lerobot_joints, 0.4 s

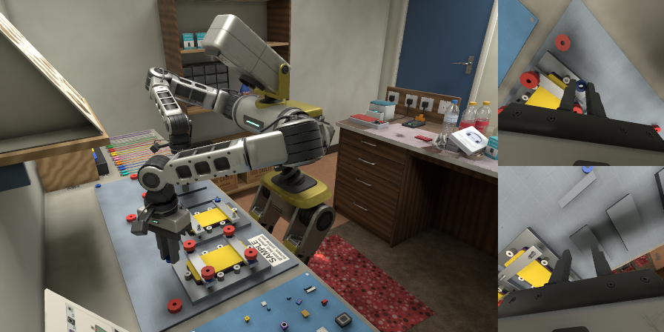R joints 116 27 -112 120 -74 71 -70, 340 -70 941, 0 0 -100, -42 -91 0, 36. L joints 114 41 -121 86 -71 76 -113, 507 245 946, 2 0 -100, 48 -88 0, 19. Torso joints 373. Base. Camera 648 832 1425, -48 -77 -42, -84 54 -3
{"right_j1.pos": 116.0, "right_j2.pos": 27.1, "right_j3.pos": -112.3, "right_j4.pos": 119.6, "right_j5.pos": -73.7, "right_j6.pos": 70.7, "right_j7.pos": -70.2, "right_grip.pos": 33, "left_j1.pos": 114.1, "left_j2.pos": 40.8, "left_j3.pos": -121.5, "left_j4.pos": 86.0, "left_j5.pos": -71.2, "left_j6.pos": 76.2, "left_j7.pos": -113.1, "left_grip.pos": 17, "t1.pos": 373.1, "forward.pos": 0.0, "left.pos": 0.0, "turn_left.pos": 0.0}

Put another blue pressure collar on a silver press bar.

{"right_j1.pos": 115.6, "right_j2.pos": 40.6, "right_j3.pos": -118.4, "right_j4.pos": 112.6, "right_j5.pos": -75.7, "right_j6.pos": 72.8, "right_j7.pos": -78.1, "right_grip.pos": 33, "left_j1.pos": 119.3, "left_j2.pos": 39.9, "left_j3.pos": -119.5, "left_j4.pos": 106.4, "left_j5.pos": -71.3, "left_j6.pos": 74.9, "left_j7.pos": -92.9, "left_grip.pos": 12, "t1.pos": 374.2, "forward.pos": -0.1, "left.pos": 0.0, "turn_left.pos": 0.0}
